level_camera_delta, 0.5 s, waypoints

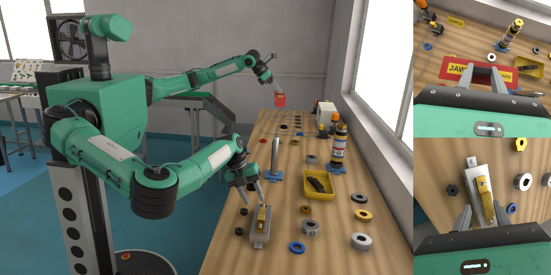R 153 554 874, 41 91 -11, 86 -42 -27, 46. L 354 302 1448, 68 73 -10, -14 0 -99, 35. Base. Camera 1467, -1 35 94, 100 1 0

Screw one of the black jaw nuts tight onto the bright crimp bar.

R490501517470401526500 L500499500500500500490 B500500500
